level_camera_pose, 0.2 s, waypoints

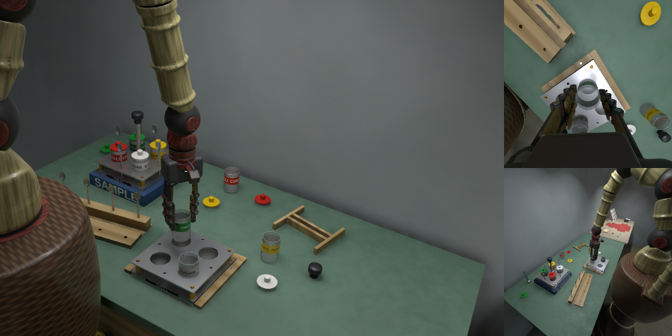R -119 777 1077, 0 100 0, 88 0 48, 47. Base. Camera 896, 4 50 87, 100 -8 0
R470694519500600500588500548047 B500500500

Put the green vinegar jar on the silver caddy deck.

R470695519500600500588500548044
